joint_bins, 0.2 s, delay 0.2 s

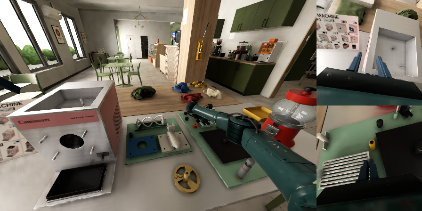R joints 74 28 -88 36 -139 85 106, 616 -479 51, 2 -71 -71, -100 -2 0, 5. L joints 147 68 -120 100 -86 76 30, 511 380 412, 64 0 -77, 0 -100 0, 43. Torso joints 378. Base. Camera 118 -19 531, 85 -18 -50, -20 -98 0

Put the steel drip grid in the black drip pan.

134 147 127 176 127 139 127 0 128 128 128 128 128 128 128 100 128 128 128 128
